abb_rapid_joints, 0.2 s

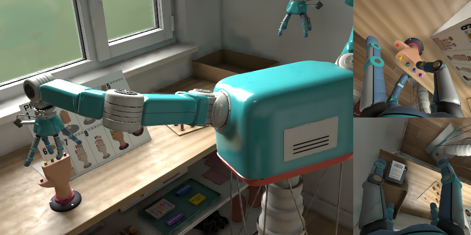R joints 130 78 -93 92 -57 105 131, 437 -324 328, 0 0 -100, 0 100 0, 126, tips 0 -73 123, 72 0 123, 0 72 123, -72 0 123. L joints 84 141 -89 91 -71 91 -9, 147 720 182, -3 3 -100, 92 40 -2, 29, tips 0 20 121, 85 0 117, 0 -23 122, -85 0 117. Torso joints 298. Base. Camera -936 692 797, 84 -28 -46, -35 -93 -7
T_ROB_R: MoveAbsJ [129.6,78.1,-93.2,91.8,-57.2,104.9,131.4], vmax, fine, tool0;
T_ROB_R: g_MoveTo 126.1;
T_ROB_R: Set_thumb [0.0,-72.6,123.2];
T_ROB_R: Set_index [72.4,0.0,123.3];
T_ROB_R: Set_middle [0.0,72.4,123.3];
T_ROB_R: Set_ring [-72.4,0.0,123.3];
T_ROB_L: MoveAbsJ [83.9,140.8,-88.7,90.5,-71.3,91.4,-9.5], vmax, fine, tool0;
T_ROB_L: g_MoveTo 29.1;
T_ROB_L: Set_thumb [0.0,20.0,121.4];
T_ROB_L: Set_index [85.3,0.0,117.3];
T_ROB_L: Set_middle [0.0,-22.5,122.3];
T_ROB_L: Set_ring [-85.3,0.0,117.3];
Set_torso [298.5];
Set_base [0.0,0.0,0.0];

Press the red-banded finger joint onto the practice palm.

T_ROB_L: MoveAbsJ [85.2,140.8,-87.5,90.0,-72.0,93.7,-9.3], vmax, fine, tool0;
T_ROB_L: g_MoveTo 33.5;
T_ROB_L: Set_thumb [0.0,23.3,123.1];
T_ROB_L: Set_index [90.7,0.0,113.1];
T_ROB_L: Set_middle [0.0,-23.6,123.0];
T_ROB_L: Set_ring [-92.6,0.0,111.4];
